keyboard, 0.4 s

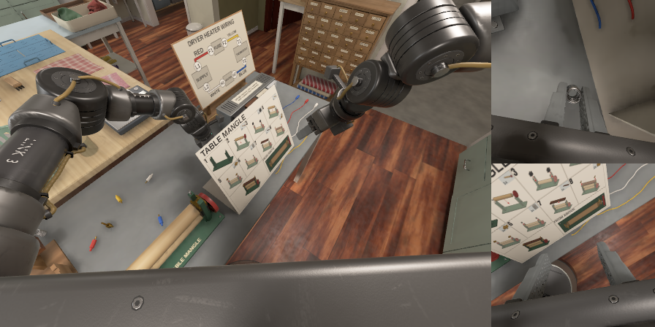R 182 386 371, -23 91 36, 85 0 53, 64. L -119 636 496, 29 95 13, 41 0 -91, 18. Base. Camera 693, 0 83 56, 100 0 0

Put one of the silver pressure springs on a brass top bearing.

L> a5 r101 k4 q21 j3 x17
